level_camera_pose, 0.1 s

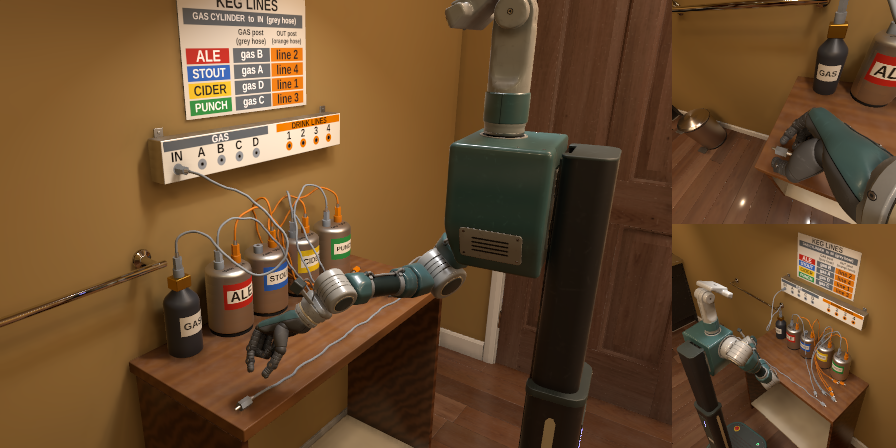R -153 632 945, -32 77 -55, -82 7 57, 13, tips 15 27 124, 15 67 125, 6 44 74, -10 40 66, -21 39 59. Base. Camera 727, 0 32 95, 100 -1 0
R462658486468577445418507557013t500500500i500500500m500500500r500500500l500500500 B500500500

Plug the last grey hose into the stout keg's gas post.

R459665487473579445420513559012t500501500i500500501m500500499l501500500
